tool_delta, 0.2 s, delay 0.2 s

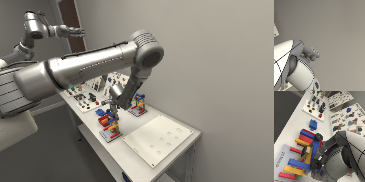R -189 515 768, 0 100 0, -39 0 92, 21, tips 15 31 134, 27 69 136, 6 67 135, -11 46 60. L -354 -10 952, 99 11 11, 12 -12 -99, 104, tips 9 10 133, 25 -112 135, 7 -113 135, -11 -113 131. Base. Camera 684, -4 42 91, 100 9 0

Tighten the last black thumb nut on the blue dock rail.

R502499501499499605485t501513497i498491498m500496498r500499500 L500500500500500500500 B500500500
